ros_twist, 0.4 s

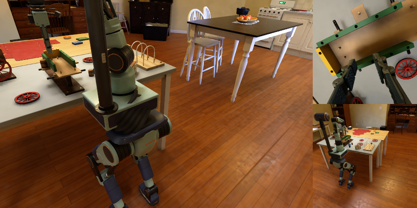R 460 175 1013, 3 0 -100, -99 16 -3, 41. Base. Camera -664 394 1320, 63 -56 -54, -65 -76 3

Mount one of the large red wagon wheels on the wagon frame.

twist: {linear: {x: 0.107, y: -0.184, z: 0.014}, angular: {x: 0.10, y: -0.24, z: -1.23}}
gripper: {position: 0.081}
cmd_vel: {linear: {x: 0.000, y: 0.000}, angular: {z: 0.000}}
